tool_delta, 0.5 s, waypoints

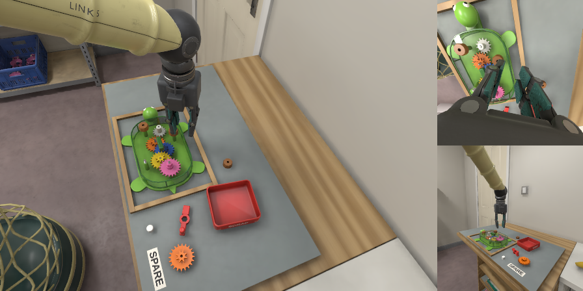R -57 478 408, 1 100 0, 99 -1 -13, 32. Camera 594, 5 81 58, 100 -6 0

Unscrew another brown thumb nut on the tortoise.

R510469514500500579503
